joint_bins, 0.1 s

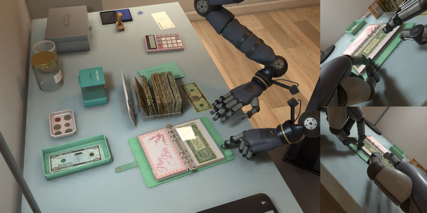R joints 5 57 -86 123 -47 -92 118, 285 -267 744, 36 -15 -92, 85 -36 39, 41, tips 56 91 68, 27 144 97, 4 151 105, -17 145 97, -38 124 85. L joints 51 7 -101 85 10 -31 53, 407 -190 748, 12 -23 -97, -45 85 -26, 0, tips 33 -78 94, 29 -110 122, 5 -40 64, -10 -37 58, -22 -38 55. Torso joints 719. Camera 1076 -73 1566, -61 -38 -70, -52 85 -1

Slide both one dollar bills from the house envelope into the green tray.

128 128 128 128 128 128 128 110 126 128 128 128 128 128 128 128 128 128 128 128 128 128 128 128 128 128 128 128 128 128 0 128 128 128 128 128 128 128 128 128 128 128 128 128 128 128 128
